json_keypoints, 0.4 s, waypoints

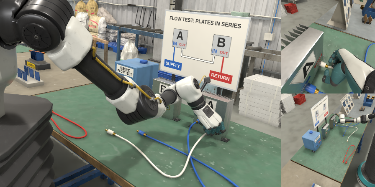R 460 -663 865, 44 -13 -89, -59 -79 -18, 15, tips 17 26 107, 18 68 108, 6 43 75, -10 41 64, -21 39 59. Base. Camera -549 -423 1347, 94 5 -33, 8 -99 7
{"arm": {"points": [406.5, -647.5, 971.6, 470.1, -649.8, 868.4, 449.6, -676.9, 862.2], "thumb": [17.3, 26.0, 106.7], "index": [17.6, 67.6, 107.7], "middle": [6.2, 43.4, 74.6], "ring": [-9.9, 40.9, 64.2], "little": [-21.1, 38.8, 59.3]}, "base": [0.0, 0.0, 0.000]}

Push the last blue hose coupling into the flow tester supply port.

{"arm": {"points": [385.2, -630.9, 1006.4, 450.5, -634.2, 904.4, 431.6, -662.3, 899.0], "thumb": [17.2, 26.2, 106.5], "index": [17.1, 67.7, 107.7], "middle": [6.2, 43.5, 74.7], "ring": [-9.9, 39.9, 65.8], "little": [-20.7, 38.9, 59.3]}}
